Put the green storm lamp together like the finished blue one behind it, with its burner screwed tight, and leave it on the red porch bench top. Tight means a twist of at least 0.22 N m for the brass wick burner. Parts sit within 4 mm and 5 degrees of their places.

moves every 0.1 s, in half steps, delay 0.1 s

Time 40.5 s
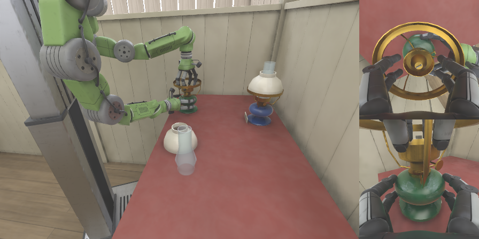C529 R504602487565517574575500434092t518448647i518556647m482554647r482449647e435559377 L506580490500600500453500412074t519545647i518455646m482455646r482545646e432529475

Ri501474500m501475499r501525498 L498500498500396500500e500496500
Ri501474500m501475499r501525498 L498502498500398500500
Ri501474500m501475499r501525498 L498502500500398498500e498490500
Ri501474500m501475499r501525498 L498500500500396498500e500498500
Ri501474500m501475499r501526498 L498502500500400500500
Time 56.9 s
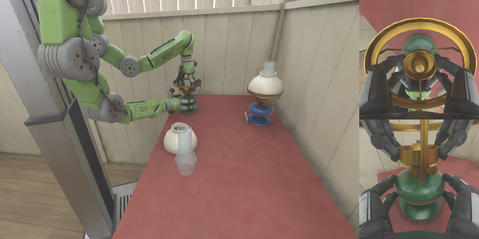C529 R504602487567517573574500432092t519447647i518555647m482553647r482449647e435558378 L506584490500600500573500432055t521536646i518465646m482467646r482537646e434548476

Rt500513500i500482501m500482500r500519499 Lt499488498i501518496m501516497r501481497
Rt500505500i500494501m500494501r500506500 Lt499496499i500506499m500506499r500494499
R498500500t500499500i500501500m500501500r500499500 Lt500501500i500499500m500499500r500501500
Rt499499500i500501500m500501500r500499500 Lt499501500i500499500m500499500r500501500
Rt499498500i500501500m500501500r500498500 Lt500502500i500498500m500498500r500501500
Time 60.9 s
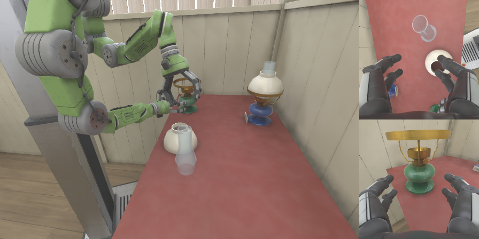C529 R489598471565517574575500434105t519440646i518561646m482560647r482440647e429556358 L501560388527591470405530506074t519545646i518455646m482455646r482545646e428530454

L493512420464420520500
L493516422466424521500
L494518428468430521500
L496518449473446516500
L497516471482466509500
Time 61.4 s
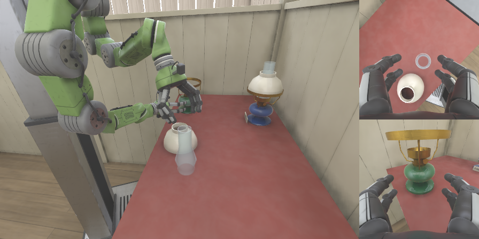C529 R489598471565517574575500434105t519440646i518561646m482560647r482440647e429556358 L499564368532588464421504439074t519545646i518455646m482455646r482545646e429529447

L498510488491484505500
hold
L500502502498500500500
hold
L498504502t500497500i500503500m500503500r500497500
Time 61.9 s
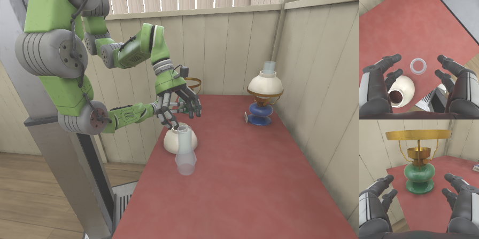C529 R489598471565517574575500434105t519440646i518561646m482560647r482440647e429556358 L499565367533587462425500434074t519545646i518455646m482455646r482545646e429530446

L498512502t500494500i500505500m500505500r500495500
L500522502i500505500m500505500r500495500
L502534502t500495500i500505500m500505500r500495500
L500544502t500495500i500505500m500505500r500495500
L500546502i500506500m500506500r500494500
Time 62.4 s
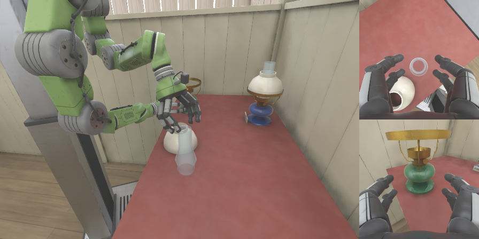C529 R489598471565517574575500434105t519440646i518561646m482560647r482440647e429556358 L500572367533587463425500434060t519538646i518461646m482461646r482538646e429532447

L500542502t500499500i500502500m500502500r500498500
L498532502t500496500i500506500m500506500r500494500
L498522502t500500501i500499500m500500501r500501500
L498512500i500499500m500499500r500501500
Li500498500m500498500
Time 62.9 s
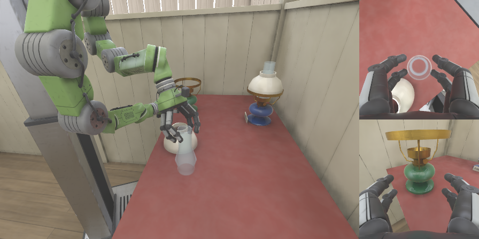C529 R489598471565517574575500434105t519440646i518561646m482560647r482440647e429556358 L500579367533587462425500434054t519536647i518465646m482465647r482535646e428534447

hold
Lt500500499
hold
hold
L500500502
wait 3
Lt500495500i500505500m500506500r500495500
L498502502t500489500i500511500m500511500r500489500
Lt500489500i500512500m500512500r500488500
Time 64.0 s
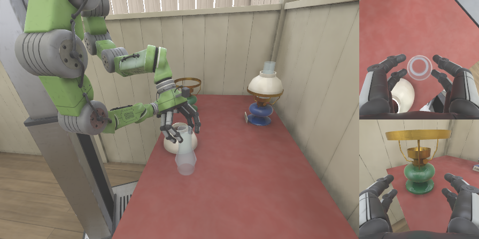C529 R489598471565517574575500434105t519440646i518561646m482560647r482440647e429556358 L500579367533587462425500434047t519532646i518468647m482469647r482532647e428534448

Lt500492500i500508500m500507500r500492500
Lt500497500i500505499m500506499r500495499
Lt500496499i500508498m500510497r500490497
Lt500495498i500509497m500512496r500488496
Lt500497498i500506498m500509497r500491497
L500494502t500498499
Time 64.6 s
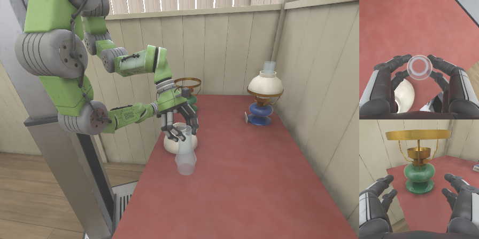C529 R489598471565517574575500434105t519440646i518561646m482560647r482440647e429556358 L500579367533587462425500434029t519523645i518478645m482475646r482526646e428535448

L500482502i500504499
L497462504500496500500r500491498
L498442510502490502500
L498430526503484505500t500496499i500505498m500509497r500489497
L499424544503480505500t500495499i500507498m500511497r500488497
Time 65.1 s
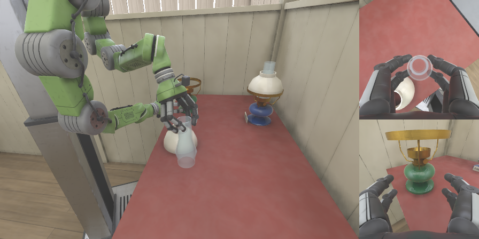C529 R489598471565517574575500434105t519440646i518561646m482560647r482440647e429556358 L500567370534588466430499429029t519523645i518478645m482476646r482526646e428530447

L502426561504478503500i500508497m500512496r500486496e496476513
L503434571502478502500m500512497e497488518
L501444579503478505500e497498518
Re500492500 L502450585503478505500i500507498e499506516
L504454588504478503500e499504520
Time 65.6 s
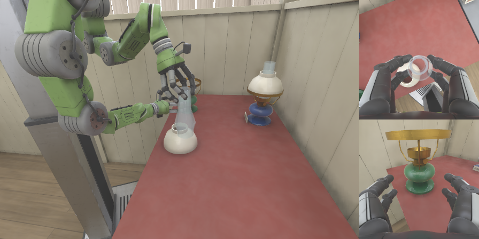C529 R489598471565517574575500434105t519440646i518561646m482560647r482440647e429556358 L501550390538589474446498416028t519523645i518479645m482476646r482526646e427529453

L504462590504478503500e496500522
Re498498498 L501468591504478503500e499504520
L503468594504478503500e495498519
L503472596504478501500e492492521
L503474596502478500500e494496521
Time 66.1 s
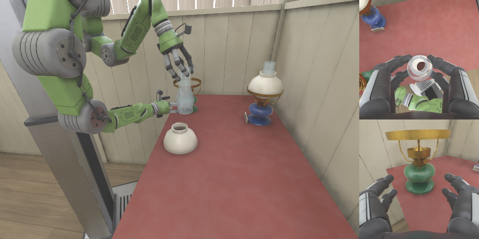C529 R489598471565517574575500434105t519440646i518561646m482560647r482440647e429555358 L502540415541590483464499407028t519523645i518479645m482476646r482526646e424530459

L503476596502478500500e493494519
L503480596504478501500e491488521
L503482596504478501500e491490519
Re500496498 L502484598502478498500e497498516
L504486598502478498500e495496515
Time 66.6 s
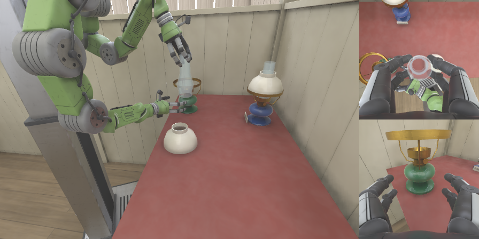C529 R489598471565517574575500434105t519440646i518561646m482560647r482440647e429555358 L503534441544589493483500401028t519523645i518479645m482476646r482526646e422530465

L504488598502478498500e493490515
L502490598500478498500e495492515
L502492598501478496500e498494514
L502492598503478496500e500496512
L502494598503478496500e506498513
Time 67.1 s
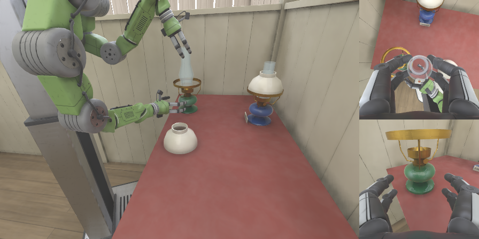C529 R489598471565517574575500434105t519440646i518561646m482560647r482440647e430555358 L505530469547588502504500400028t519523645i518479645m482476646r482526646e420530470

Re498498498 L503500594501478496500e510504514
L502504585501480496500
L501508569503484496500
L501512545503488496500
L500510522
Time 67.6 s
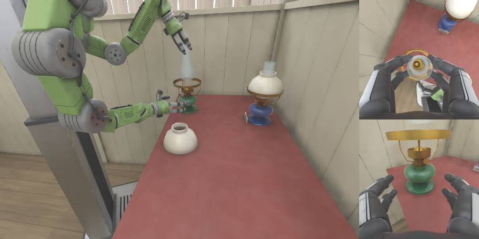C529 R489598471565517574575500434105t519440646i518561646m482560647r482440647e430555358 L506531490549587509520500402028t519523645i518479645m482476646r482526646e422532473

R498502498
L498502500
L496502497
hold
hold
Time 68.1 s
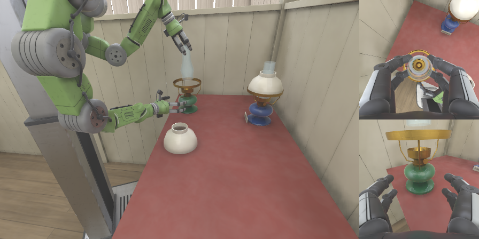C529 R489598471565517574575500434105t519440646i518561646m482560647r482440647e429555358 L506532491549587510520500402028t519523645i518479645m482476646r482526646e421533473

hold
hold
L498502498
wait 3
R500496490497502504500t500506500i500494500m500495500r500505500 L500514500498500502500
R502486476494508509500t500511500i500488500m500489500r500510500 L500528498497500504500
R505476458491514515500t500511500i500488500m500488500r500511500 L500538498497500506500
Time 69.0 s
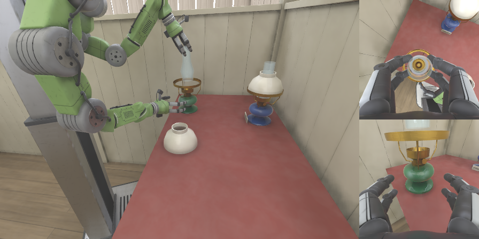C529 R490597469566521572573501432094t519445646i518555646m482556647r482445647e429553356 L506535491547588509520499402028t519523645i518479645m482476646r482526646e421534473

R507468444489518520500t500508500i500495500m500495500r500504500 L500544498
R508462437486522522500i500497500m500496500r500504500e488448462 L500538500
R509462433484522524500t500496501i500494500m500495500r500505500e484458459 L498526500
R507464430484520526500t500495500i500498500m500498500r500502500e478466462 L496522499
R510464429486520526500t500501500r500501500e471470467 L496522499
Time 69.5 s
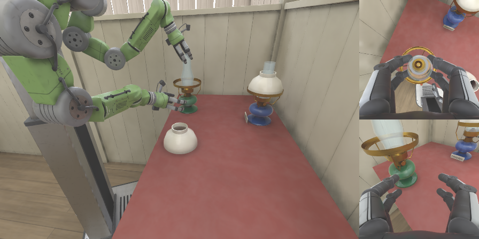C529 R492587451571545555559506419081t519449647i518546646m482547647r482453647e425541346 L507544490546588508520499402028t519523645i518479645m482476646r482526646e419538473

R513464423485518528500t500505500i500496500m500496500r500505500e462474473 L498522500
R514466417483516528500t500504500i500501500m500501500r500499500e448486483 L498520500
R514466413481512529500m500501500r500499500 L498518500
R515470409481508529500 L498516500
R516478405479506529500 L498510500
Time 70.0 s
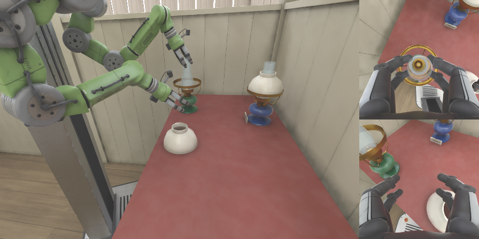C529 R496578428560570538547507412078t519453647i518547647m482547647r482453647e409538344 L507549490546588509520499402028t519523645i518479645m482476646r482526646e417541472

R516492405477504527500
R513514421480500525500
R512534439480498521500 Li500506499
R510540463484500514500
R505534485489500508500
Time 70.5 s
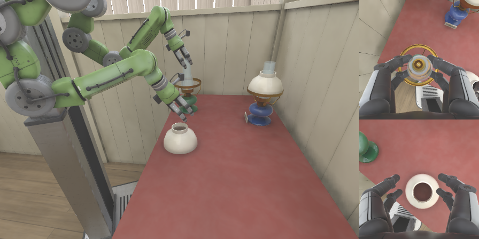C529 R498583409544586525547501412078t519453647i518547646m482547647r482453647e402538359 L506549491546588509520499402028t519523645i518479645m482476646r482526646e417541472

R501520494 Li500507498
hold
hold
hold
R498512500 Lt500496499i500505499m500509498r500489497
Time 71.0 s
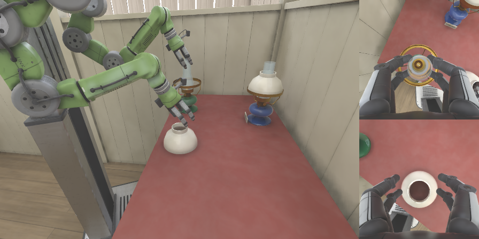C529 R498585408543588523547500412078t519453647i518547646m482547647r482453647e404539359 L506549490546588509520499402028t519523645i518479645m482476646r482526646e417541472

R496524499 Lt500499499i500502499m500503499r500496499
R498536502 Lt500501500i500499500m500499500r500501500
R498544500 Lt500502500i500499500m500499500
R498536500 Lt500502500i500498500m500498500r500502500
R498524500 Lt500502500i500497500m500498500r500502500
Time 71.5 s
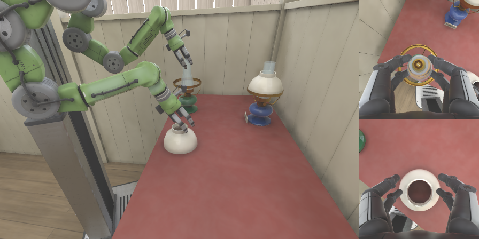C529 R498594408542588522547500412078t519453647i518547646m482547647r482453647e403541359 L506549490546588509520499402032t519525645i518477645m482474646r482528646e417541472

R498512500 Lt500506500i500492500m500494500r500506500
R498506500 Lt500511501i500487501m500489500r500511500
Lt500511501i500488501r500508500
L498500500
L496490499
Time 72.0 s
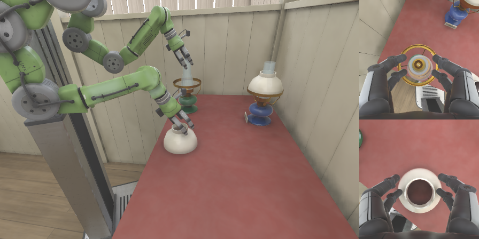C529 R498595408543588522547500412078t519453647i518547646m482547647r482453647e403541359 L506549490546588509520499402057t519537646i518464646m482463646r482537646e417541472

L492478499
L486460498500498502500i500499500
L481444503500494502500r500501500
L480448523500490502500
L478464547497484504500
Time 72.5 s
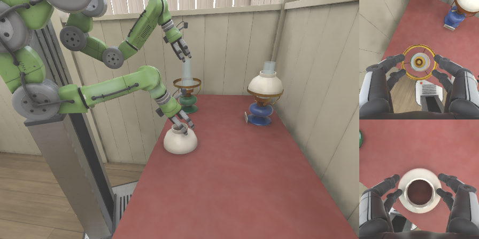C529 R498595408543588523547500412078t519453647i518547646m482547647r482453647e403541359 L503537492545589510525499403059t519538646i518463646m482463646r482538646e418533473

L479484569497482506500
L479500580499480504500e512488516
L480510576500480502500e510500516
L480518572499482504500e508500513
Re500496500 L478522571499480504500e506502515
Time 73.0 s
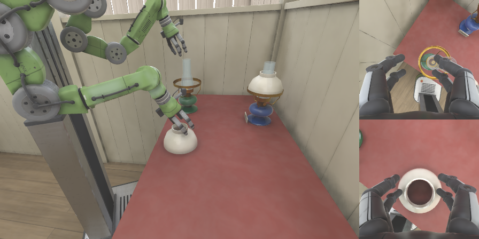C529 R498595409543588523547500412078t519453647i518547646m482547647r482453647e403542359 L497537512539591515541498409059t519538646i518462646m482463646r482538646e420531476

L472528574500478502500
L466532573502478502500
L462534569502478502500
L461536563502480502500
L459536554502482502500
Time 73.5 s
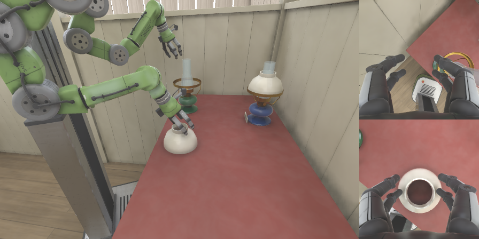C529 R498595408543588523547500412078t519453647i518547646m482547647r482453647e403541359 L488545532533592522559498419059t519538646i518462646m482463646r482538646e419534479

L461532540502484500500
L465528531502486500500
L468526525502488502500
L470524521502488502500
L473524518502490500500
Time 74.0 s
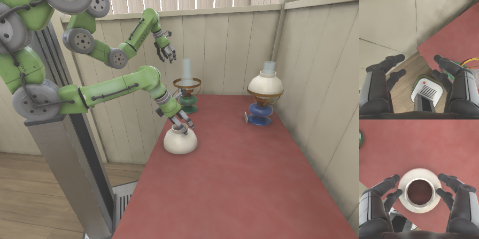C529 R498595408543588522547500412078t519453647i518547646m482547647r482453647e403541359 L478553542529592526569499427059t519538646i518462646m482463646r482538646e416538478

L471524516500490500500
L471520514500490500500
L472522512502492500500
L472522510502492500500
L470522507500490500500
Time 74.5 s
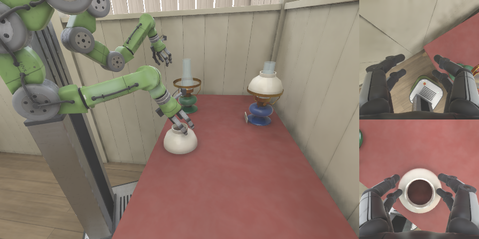C529 R498595409543588522547500412078t519453647i518547646m482547647r482453647e403541359 L470558545527592529575500434059t519538646i518462646m482463646r482538646e412541476

L470520507500490500500
L470522507502492500500
L470522507502492500500
L469522505500492500500
L500502500500500500500
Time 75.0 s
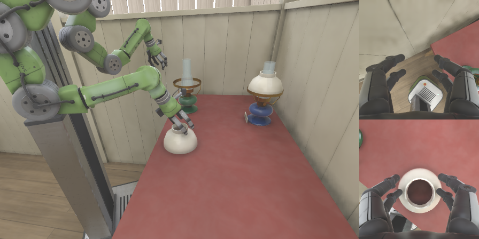C529 R498595408543588522547500412078t519453647i518547646m482547647r482453647e403541359 L462564548524592532580499440059t519538646i518462646m482463646r482538646e409544472

hold
hold
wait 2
Ri500499500
Rt500506500i500494500m500494500r500506500
Rt500511500i500488500m500488500r500511500
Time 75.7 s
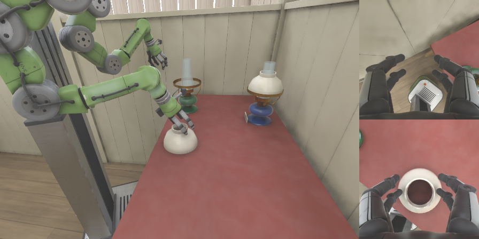C529 R498595408543588522547500412078t519453647i518547646m482547647r482453647e403541359 L464563547525592531579500439059t519538646i518462646m482463646r482538646e409543472

Rt500511500i500488500m500488500r500512500
Rt500501500i500497500m500497500r500503500
Rt500503499i500493499m500491499r500509499
Rt500509498i500485497m500481497r500518497
Rt500514497i500479495m500475495r500524495
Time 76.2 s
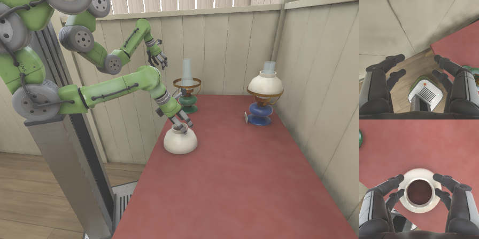C529 R498595408543588522547500412056t519463646i518535646m482541647r482460647e403541359 L464563547525592531579500439059t519538646i518462646m482463646r482538646e409543472

Ri500484496
Rt500504499i500494499m500478496r500521496
Rt500492503i500515504m500493500r500506500
R500494500t500491503m500492500
R500480500m500491500r500508500e502504500
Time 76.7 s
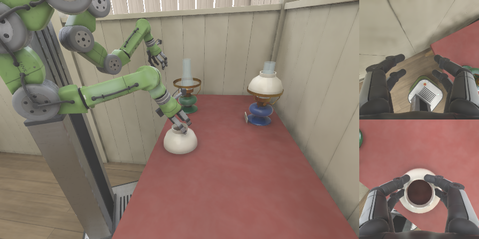C529 R498595408543588522547500412038t519470646i518524645m482540647r482461647e403541359 L464563547525592531579500439059t519538646i518462646m482463646r482538646e409543472

R501458506500498500500m500489499r500509499
R501436516500494500500m500488499r500511499
R503420529500490502500m500487499r500512499
R504412539498488502500m500487498r500513498
R505410545498486502500m500486498r500514498
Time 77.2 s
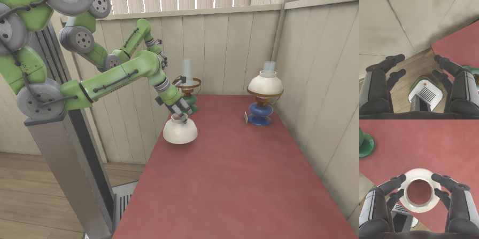C529 R499579413541588525552500414051t519466647i518533646m482539647r482460647e409541360 L464563547525592531579500439059t519538646i518462646m482463646r482538646e410543473

R506410548500486502500m500485498r500516498
R508410552500488502500m500484498r500517498
R507412554500488500500m500483497r500518497
R505414556500488500500m500482497r500519497
R505416558500488502500m500481497
